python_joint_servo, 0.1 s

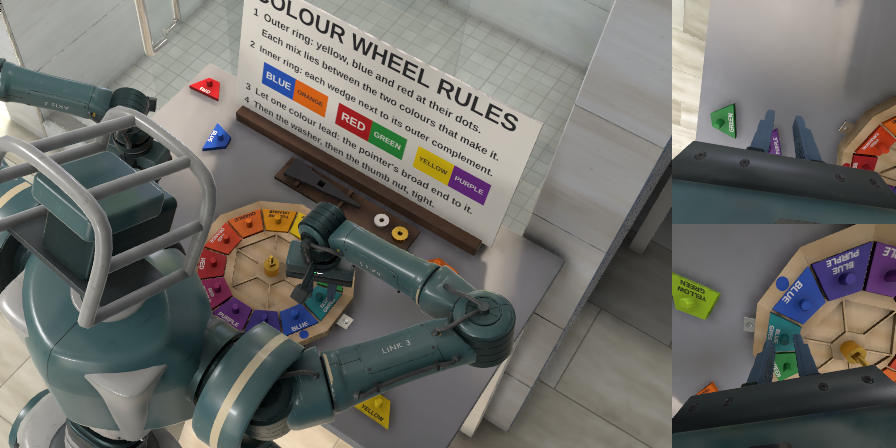R joints 97 41 -104 127 -92 79 62, 339 -124 53, 1 1 -100, -41 91 0, 27. L joints 115 68 -124 131 -90 77 -110, 335 268 60, 0 0 -100, 17 -99 0, 27. Torso joints 358. Base. Camera -296 -528 1401, 47 28 -83, 56 -83 4
right.servo_j([1.687, 0.717, -1.815, 2.222, -1.613, 1.377, 1.074])
right.gripper.move(0.027)
left.servo_j([2.006, 1.190, -2.157, 2.292, -1.572, 1.337, -1.919])
left.gripper.move(0.027)
torso.move(0.358)
base.move(0.000, 0.000, 0.000)

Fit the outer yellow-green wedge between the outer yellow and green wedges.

right.servo_j([1.734, 0.870, -1.813, 2.289, -1.579, 1.409, 1.153])
left.servo_j([2.011, 1.190, -2.155, 2.293, -1.567, 1.341, -1.918])
torso.move(0.357)
